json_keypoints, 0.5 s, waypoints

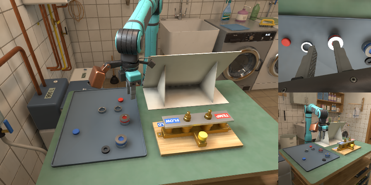R 608 -186 965, 0 -1 -100, 96 28 0, 31. Base. Camera 1201 -222 1392, -81 10 -58, 12 99 0
{"arm": {"points": [608.3, -185.5, 1085.2, 583.7, -193.1, 965.2, 632.7, -179.0, 965.1]}, "base": [0.0, 0.0, 0.000]}

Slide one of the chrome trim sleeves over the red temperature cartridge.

{"arm": {"points": [584.4, -212.1, 1046.6, 552.0, -221.1, 926.5, 617.5, -203.0, 926.7]}, "base": [0.4, -0.6, 0.000]}
